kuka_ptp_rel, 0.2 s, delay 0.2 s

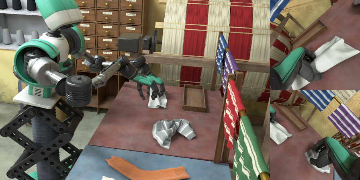R joints 91 44 -84 120 41 -75 71, 530 -55 936, 18 3 -98, 97 16 18, 28, tips 15 25 125, 21 68 125, 4 68 125, -13 69 122, -27 71 109. L joints 36 42 -28 106 31 -75 32, 568 237 819, 1 1 -100, -100 1 -1, 46, tips 16 -6 124, 21 -67 126, 4 -69 125, -13 -64 122, -28 -90 109. Torso joints 210. Base. Camera 563 -1357 1513, -7 92 -39, 100 9 3

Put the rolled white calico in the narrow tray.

R: GRIP(28.5)
L: GRIP(33.4)
L: SET_thumb({thumb_x -0.1, thumb_y 1.5, thumb_z -0.1})
L: SET_index({index_x 0.1, index_y -0.3, index_z 0.1})
L: SET_ring({ring_x -0.3, ring_y -0.8, ring_z 0.2})
